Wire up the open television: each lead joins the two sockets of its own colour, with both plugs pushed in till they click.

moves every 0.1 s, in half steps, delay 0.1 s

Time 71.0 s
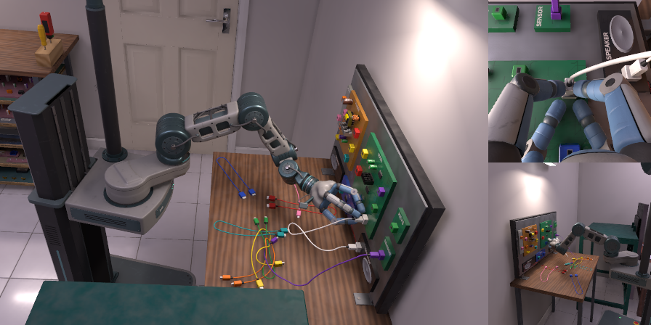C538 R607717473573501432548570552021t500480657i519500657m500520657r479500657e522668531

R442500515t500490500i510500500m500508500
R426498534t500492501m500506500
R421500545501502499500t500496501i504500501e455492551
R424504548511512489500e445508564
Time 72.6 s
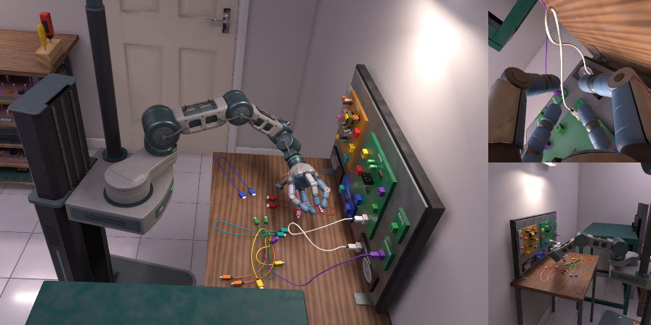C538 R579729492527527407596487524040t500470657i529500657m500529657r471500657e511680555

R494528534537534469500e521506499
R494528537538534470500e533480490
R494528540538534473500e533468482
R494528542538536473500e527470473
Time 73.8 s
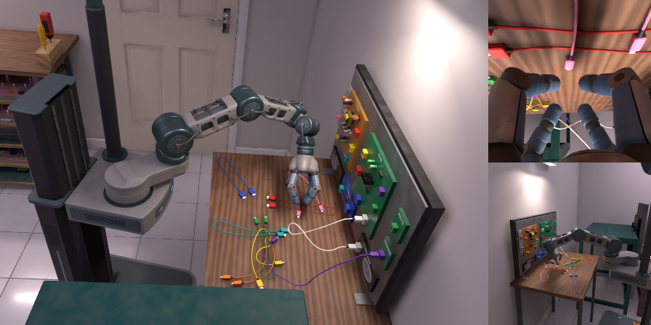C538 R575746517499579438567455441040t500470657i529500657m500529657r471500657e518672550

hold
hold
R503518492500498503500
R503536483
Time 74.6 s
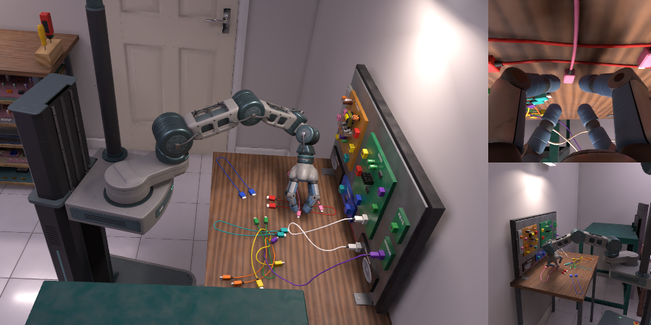C538 R575754514498579439568456441040t500470657i529500657m500529657r471500657e520676549

R500514500
R500504500
hold
Rt500499501
Ri501500501
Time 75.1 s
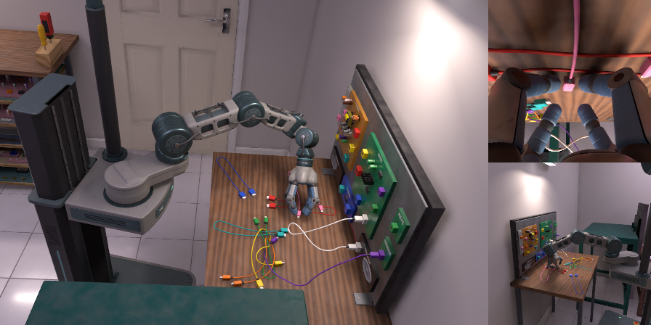C538 R575756514498579439568456441039t500471657i529500657m500529657r471500657e520677549

R500502500t500510500i490500500m500490500r510500500
R500504500501502501500t500513495i480500491m500479491r521500491
R500504500t500527485i460500475m500459475r541500475
R500504500t500529480i457500466m500457466r544500466
Rt500522487i467500477m500475482r525500482
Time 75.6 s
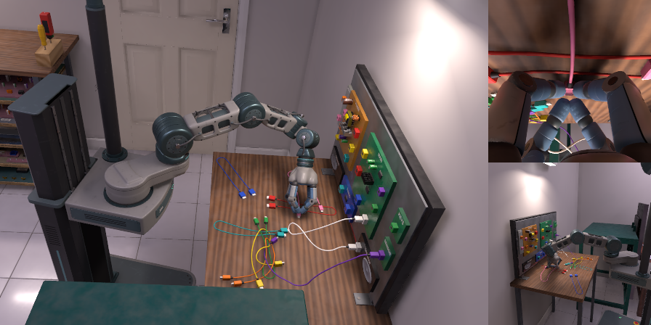C538 R575757514497579439568457440011t500481655i518500654m500510650r490500651e520678549

R500502500t500516492i474500485m500484490r516500490
R501504499t500511495i481500490m500490495r510500495
Rt500512495
R500502500
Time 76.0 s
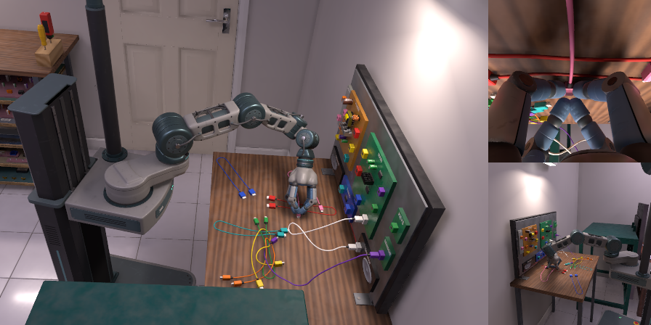C538 R575758514497579439568457440010t500481654i518500654m500510651r491500651e520678549

R500502500
hold
Rt500514493i477500487m500486491r514500491
Rt500518490i472500483m500481487r519500487
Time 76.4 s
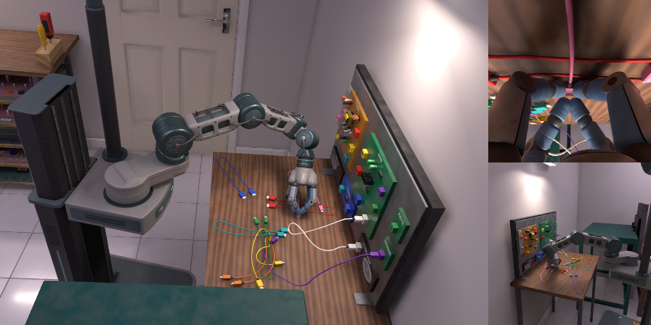C538 R575758514497579439568457440010t500481655i518500655m500510651r491500651e520678549

Rt500521487i467500478m500477483r523500482
Rt500525484i463500473m500473478r527500478
Rt500527482i460500468m500470474r530500473
R499502499t500523486i465499475m500475480r525500480
Rt500518490i472499482m500482487r518500487
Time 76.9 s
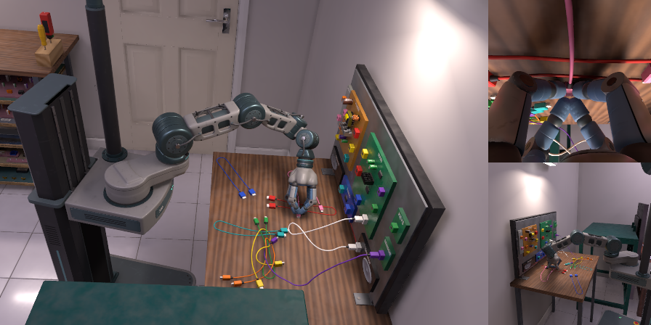C538 R575758514497579439568457440008t500482654i517500654m500509650r492500650e520678549

Rt500513493i478499487m500487492r513500492
Rt500517491i473499483m500482488r518500488
Rt500521488i468499478m500477483r523500483
Rt500524485i463499473m500473478r527500478
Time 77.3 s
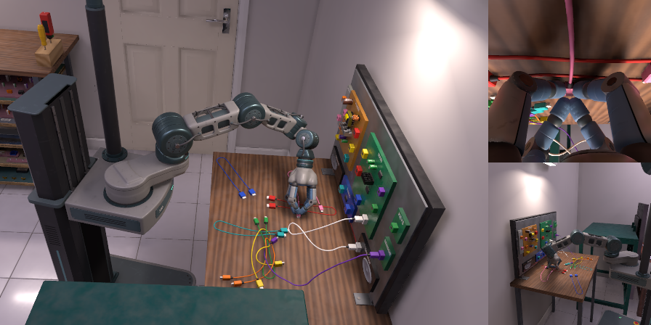C538 R575758514497579439568457440009t500481654i518500655m500509651r491500651e520678549

Rt500527482i460499468m500469473r531500473
Rt500527484i458500465m500490496r510500496
Rm500511507r488500507
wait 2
Rm500505502
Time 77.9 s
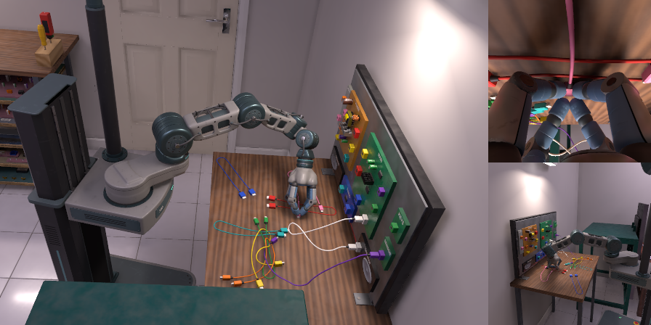C538 R575758514497579439568457440014t500482655i517500654m500515656r485500656e520678549

hold
hold
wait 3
R496470504499498501500
R489438514499494501500
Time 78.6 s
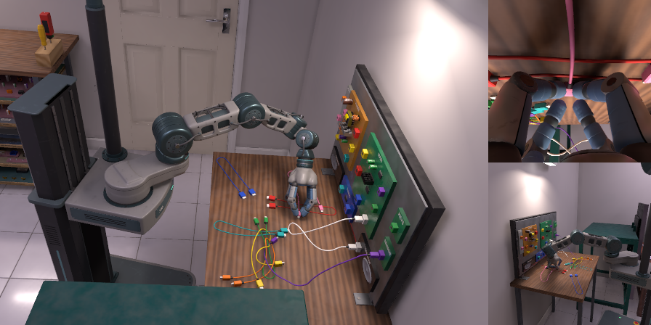C538 R575758514497579439568457440019t500481655i517500654m500520658r480500658e520678549

R472420534499488501500
R455420554500482503500
R442428569500478506500
R433438578499474507500
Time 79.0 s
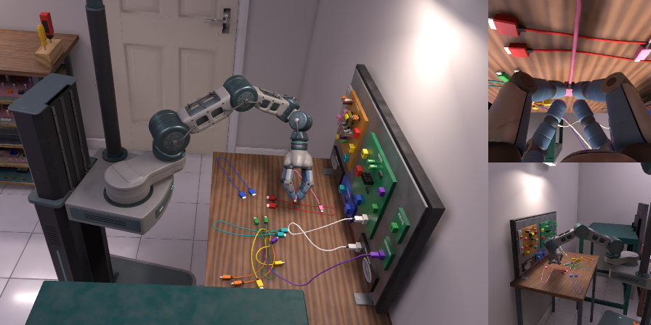C538 R569742523502579439574458448019t500481655i517500654m500520658r480500658e512665553

R429442582499472507500
R428442583499472507500e412448542
R429442582499472507500
R429444582499472507500
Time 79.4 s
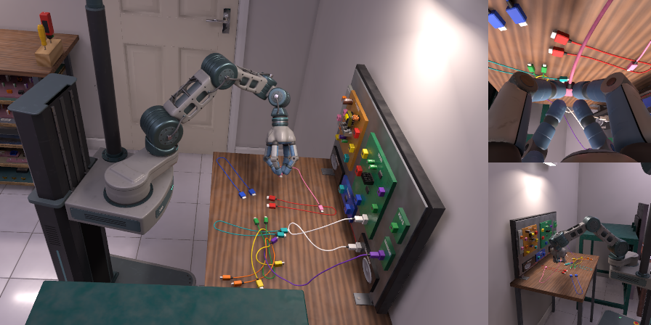C538 R554729540511579440585461465019t500481655i517500654m500520658r480500658e494651562

R429444582500472506500
R429444582501470504500
R429444582504468501500
R429444582507466499500
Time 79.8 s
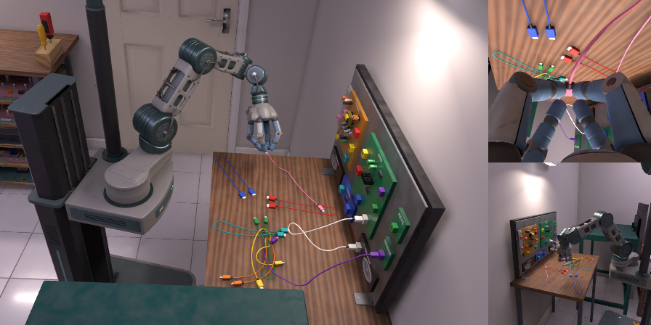C538 R539717557522580444592464485019t500481655i517500654m500520658r480500658e476641567

R431442580508464497500
R429442579507464496500
R429444579507464496500
R431444580508462497500
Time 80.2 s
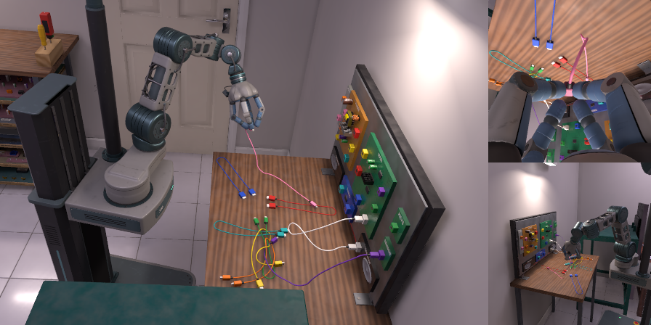C538 R525705575538582457592461507019t500481655i517500654m500520658r480500658e456633565

R432442582510460496500e425482481
R445444578508460494500
R494456559503458492500
R555472535497458492500
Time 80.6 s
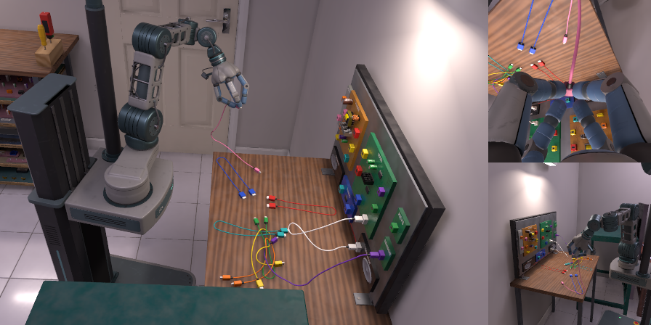C538 R512693592551582475585457531019t500481655i517500654m500520658r480500658e441629561

R600490504493464493500
R615502487493472493500
R620510476493478493500
R620512473494478492500
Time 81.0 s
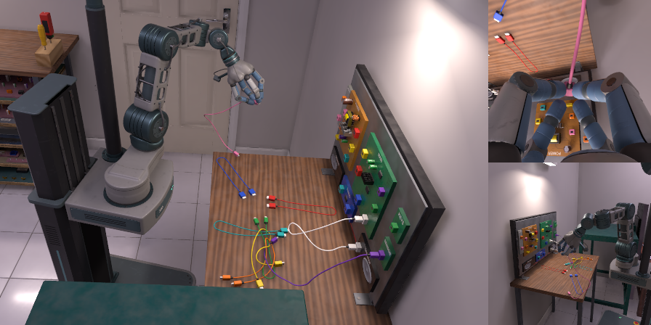C538 R532692593560578484572455553019t500481655i517500654m500520658r480500658e447628557

R619510475494476492500
R616510472496476490500
R615510473497474492500
R615512473500474492500
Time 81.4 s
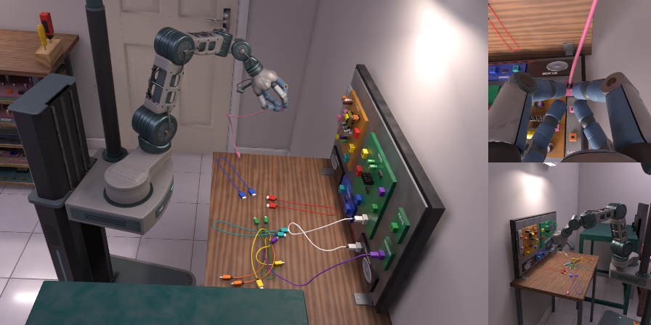C538 R557694589567574491559454566019t500481655i517500654m500520658r480500658e459629554

R612512476500478492500
R606512479499480493500
R598510485500484494500
R591510486501488496500
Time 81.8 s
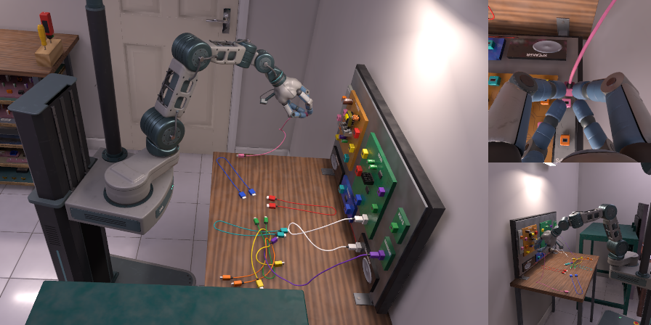C538 R579695585571570501546452575019t500481655i517500654m500520658r480500658e472631550

R579512492
R564512496
R537508497500498500500
hold
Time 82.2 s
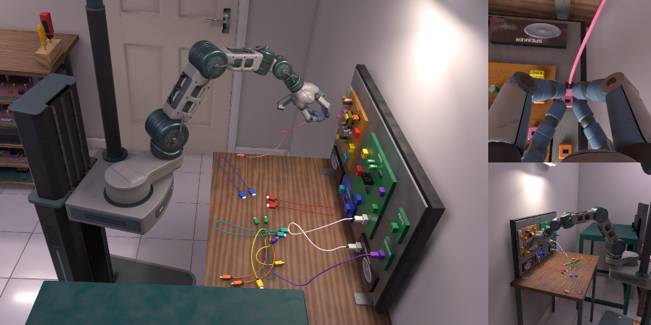C538 R594697585572570504542452577019t500481655i517500654m500520658r480500658e485636550

hold
hold
hold
hold
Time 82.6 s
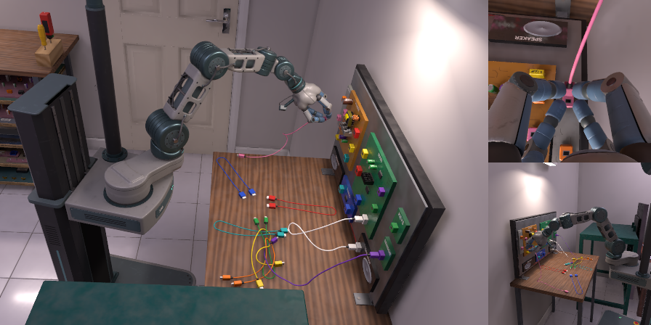C538 R595698584572569505542452577019t500481655i517500654m500520658r480500658e486636550

hold
hold
hold
hold
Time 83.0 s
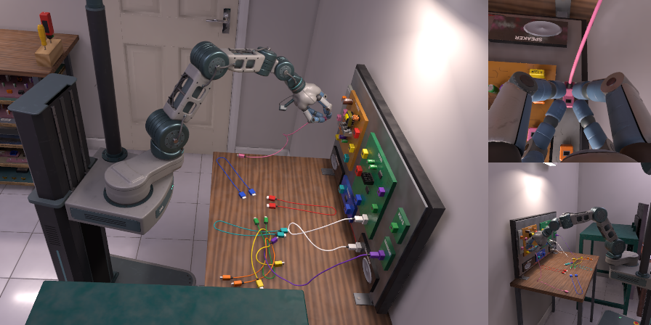C538 R595698584572569505542451577019t500481655i517500654m500520658r480500658e486636550

hold
hold
hold
hold
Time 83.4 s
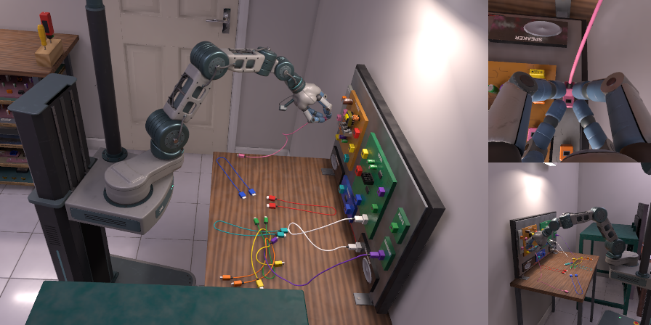C538 R595698584572569505542451577019t500481655i517500654m500520658r480500658e486636550

R517494503499502501500
R533490507
R535494504
R527498501499500501500
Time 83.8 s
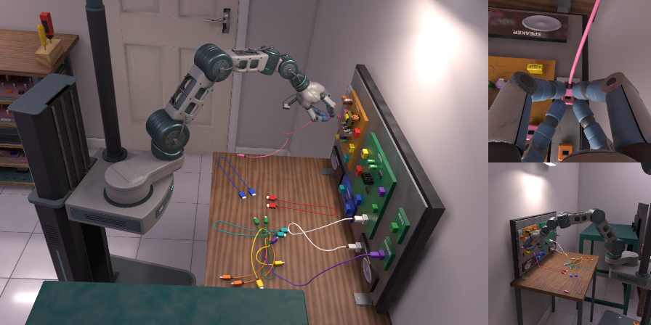C538 R599697585571570504543452577019t500481655i517500654m500520658r480500658e489639551

R517496500
R511498503
R507500501
R506500500
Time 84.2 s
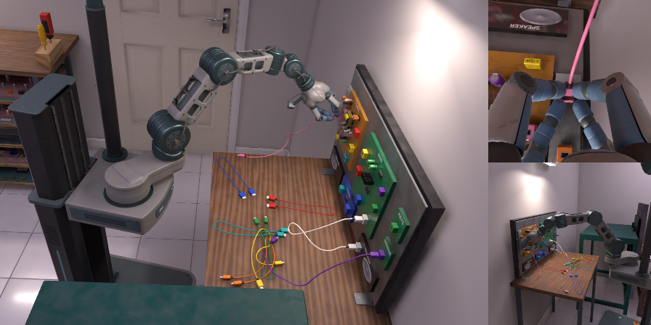C538 R603696585571571503543453577019t500481655i517500654m500520658r480500658e493642552

R507500499
R508498500
R508494500
R511492500
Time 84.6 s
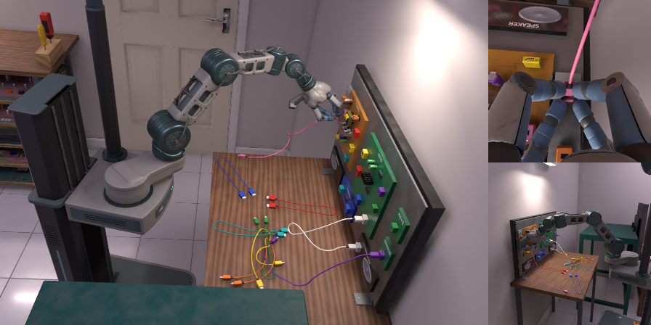C538 R604696585571571503543453577019t500481655i517500654m500520658r480500658e494643552

R514494500
R517496500
R520498500
R520498500
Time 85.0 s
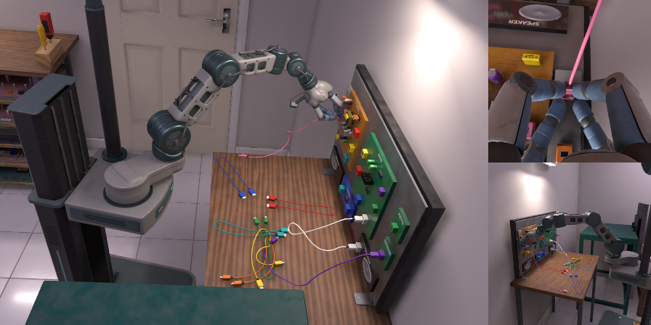C538 R605695585570571503544454577019t500481655i517500654m500520658r480500658e496644553

R518500499
R520498500
hold
hold
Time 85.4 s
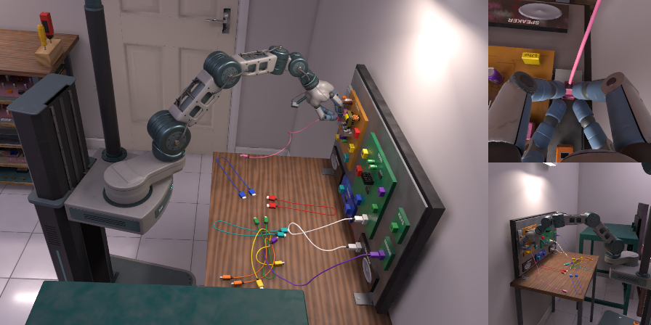C538 R606695585570572503544454577020t500481655i517500654m500520658r480500658e497645553

hold
hold
hold
R507500501t500525486i462500470
R497500500t500512495i481500489
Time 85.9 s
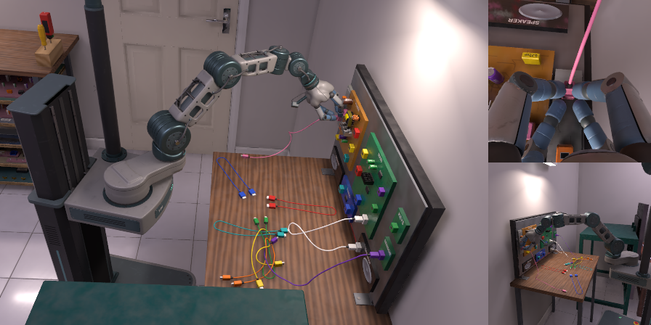C538 R606695585570572503544454577020t500481655i517500654m500520658r480500658e497645553

R494500500t500499500i501500500
R492500500t500497500i502500500m500503500r497500500
R472494500t500496499i504500499m500505500r495500500e470482501
R446484500t500491500i508500500m500511500r489500500e449468500
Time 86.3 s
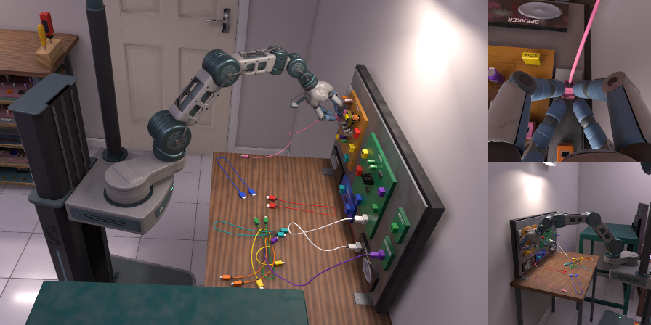C538 R605695585571570503543453577021t500479656i519500655m500520658r480500658e495643552

R425466501t500490501i511500501
R421460500t500494502i508500502
R428468479496500504500i504500502
R436486453493498510500
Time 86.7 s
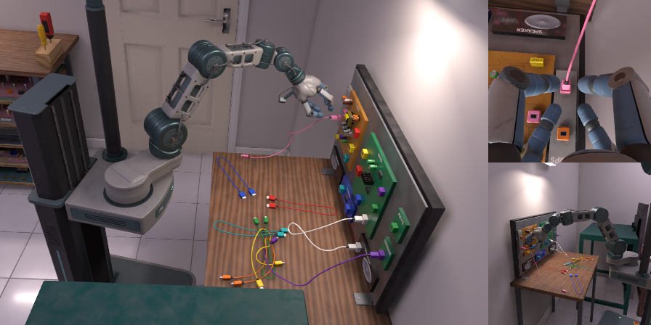C538 R592690586571570504543453577042t500469656i529500656m500530658r470500658e483635551

R462514425489498514500i501500501
R486540409486498517500
R500554404487498518500
R499556405489496520500
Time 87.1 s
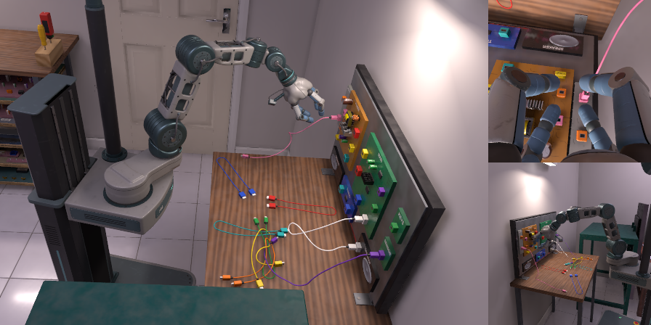C538 R582692572565576499545462581042t500470657i531500657m500531658r469500658e476630544

R493554402490496518500
R492554404491496517500
R487554405494494517500
R485554405496494518500
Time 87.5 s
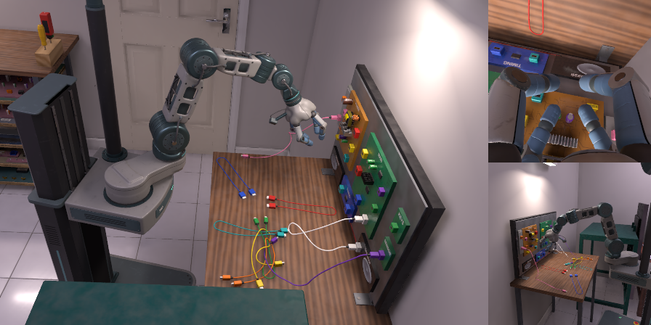C538 R581704552556583495547474585042t500470657i531500657m500531658r469500658e479629536

R482554405499496518500
R478554407500496517500
R475552407501494516500e513500462
R473552408503494517500
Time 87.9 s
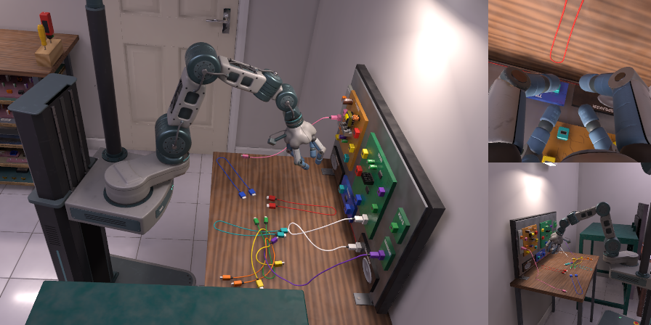C538 R578714534546589495546481587042t500470657i531500657m500531658r469500658e483629527

R469552409504494516500
R466554409506496514500
R462552408510496513500
R461552412511494511500
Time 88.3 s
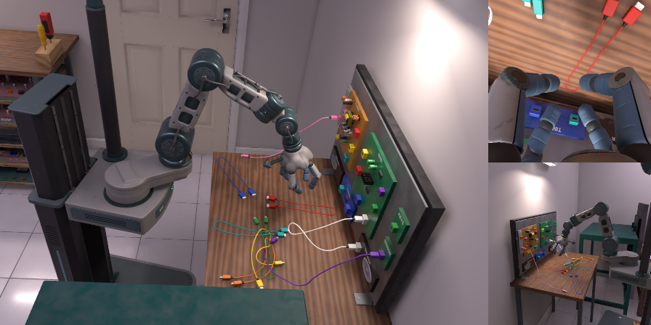C538 R572725515536593499544484588042t500470657i531500657m500531658r469500658e486629517

R465558419510494510500
R469564435508496509500
R480562460506498506500
R489554480
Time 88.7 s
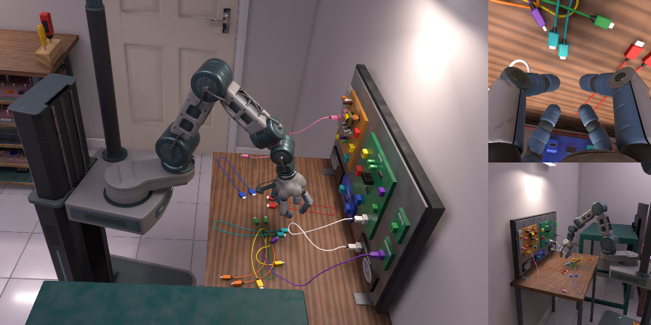C538 R563739496528596507542481589042t500470657i531500657m500531658r469500658e492631505

R496534493501500501500
hold
hold
hold
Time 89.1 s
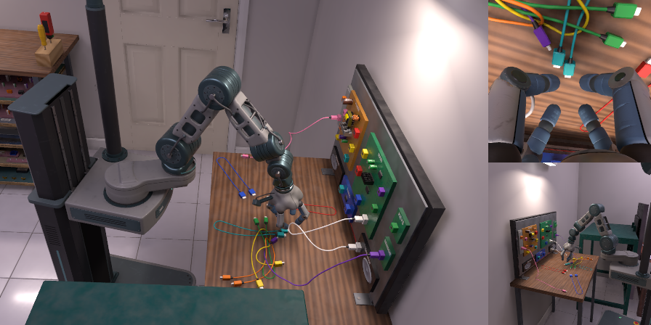C538 R562747494527596509542480588042t500470657i531500657m500531658r469500658e496633501

hold
R513516501
R524532504500498500500
R525538506
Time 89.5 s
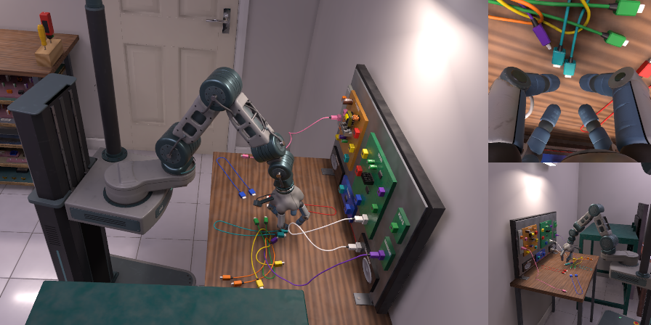C538 R563749494527596509542480588042t500470657i531500657m500531658r469500658e498634501

R516534504
R504528501
R500524500
R493516499
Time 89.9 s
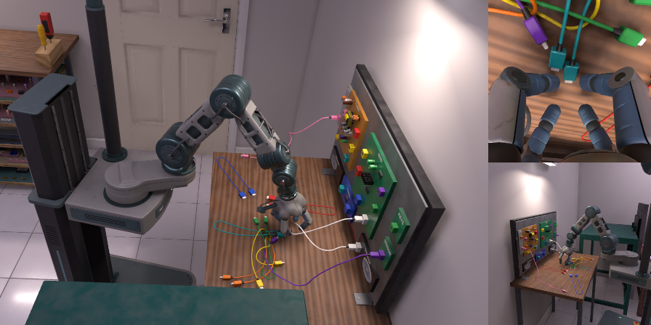C538 R566756495526596509541480589042t500470657i531500657m500531658r469500658e504638499

R490508499
R490502499
R497500500499500501500
hold
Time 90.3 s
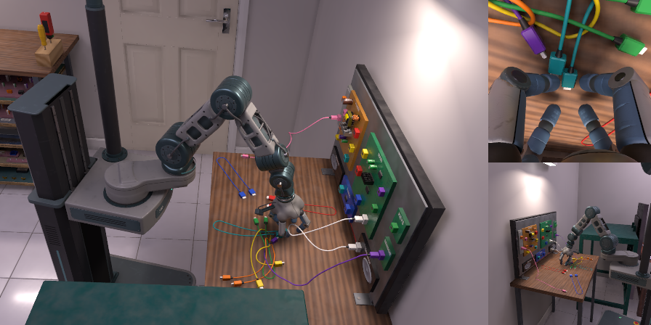C538 R565758494527596509541480589042t500470657i531500657m500531658r469500658e505638499

hold
hold
hold
hold
R496502496500504500500t500504501i495500500m500495500r506500500
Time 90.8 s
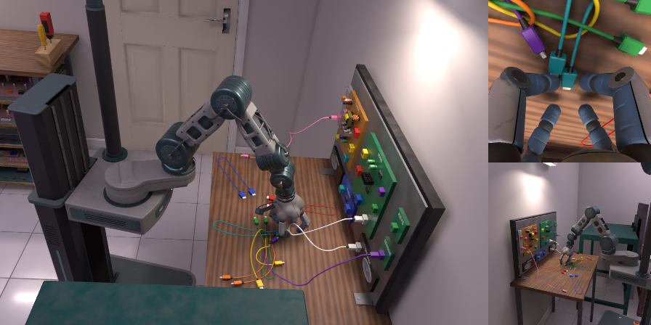C538 R565758494526596509542481589042t500470657i531500657m500531658r469500658e505638499

R493502493500506500500
R494504494t500504500m500495500r506500500
Rt500504500i495500500m500495500r505500500
Rt500514494i480500491m500479490r521500490
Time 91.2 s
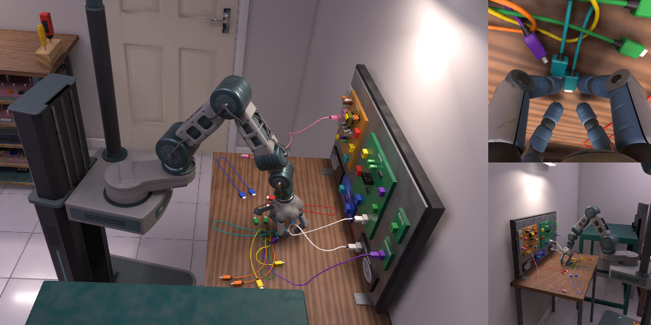C538 R564758493526596508544481588033t500474657i526500657m500526658r474500658e505638499

R500504500t500524487i465500479m500464478r536500478
Rt500519489i471500482m500472482r528500482
R501500501t500511495i481500490m500493496r507500496
R508498509t500504498i490500495m500502501r498500501
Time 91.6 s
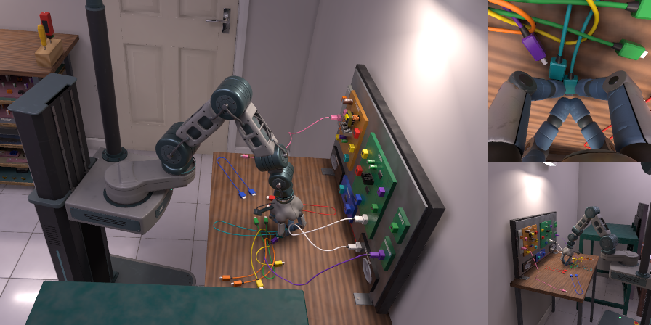C538 R564758494526596508544481588010t500480655i521500656m500509650r491500650e505638499

R517496517t500501500i493500497m500506503r494500503
R525496526500492500500i494500498
R528498531500480500500i493500497
R531498534500472500500t500504499i492500497
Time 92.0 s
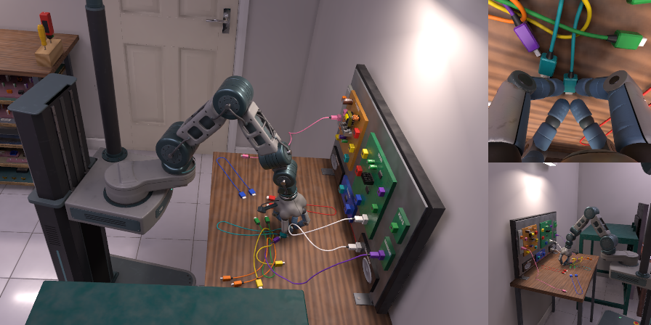C538 R568758498526596509540481589018t500478656i523500656m500514653r486500653e506639500

R532500533501470499500t500505498m500499500r501500500
R528502528501474499500
R523504523500478500500
R514500514
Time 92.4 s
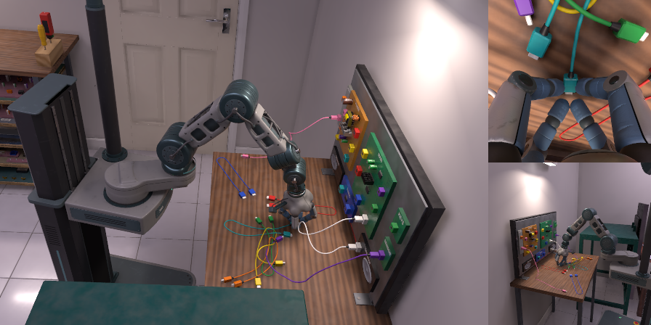C538 R573758504524596514524481595017t500478656i523500656m500514653r486500653e510642501

R504500504500496500500t500504499i492500497m500501501r499500501
R500500500i493500497m500502501
Rr498500501
Ri493500498m500502501
